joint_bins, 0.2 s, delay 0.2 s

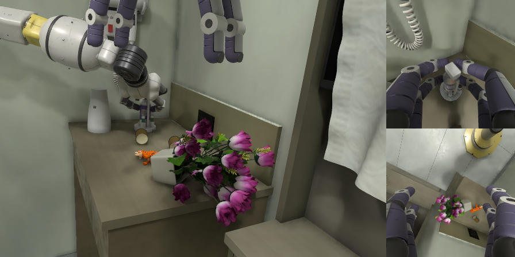R joints 146 49 -112 93 -54 109 125, 588 -437 379, 0 0 -100, -14 99 0, 202, tips 29 -117 235, 29 116 235, -29 116 235, -29 -116 235. L joints 108 -2 -116 59 -120 87 13, 1037 132 124, 65 55 -53, 64 -77 -1, 12, tips 29 21 230, 29 -16 228, -29 -32 234, -29 31 234. Torso joints 404. Camera 273 -794 384, 73 62 -29, 67 -74 9

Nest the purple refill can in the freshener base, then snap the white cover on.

128 128 128 128 128 128 128 255 128 128 128 128 128 128 128 128 128 128 128 128 128 127 127 127 128 129 129 0 128 118 123 128 142 121 128 141 120 128 114 121 128
